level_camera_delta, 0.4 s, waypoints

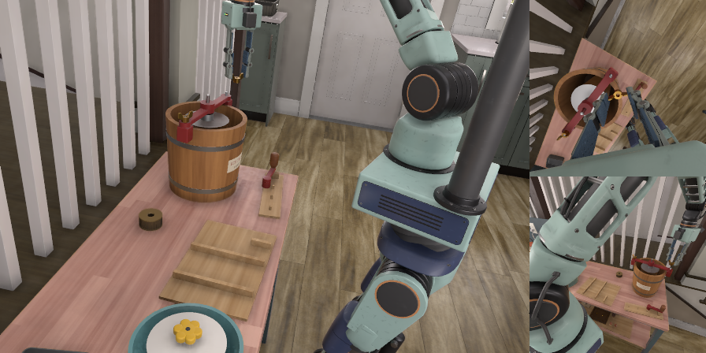R -39 350 1273, 0 100 0, 83 -1 56, 40. Base. Camera 685, 5 47 88, 99 -11 0

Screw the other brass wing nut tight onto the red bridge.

R472515522500485501489 B500500500
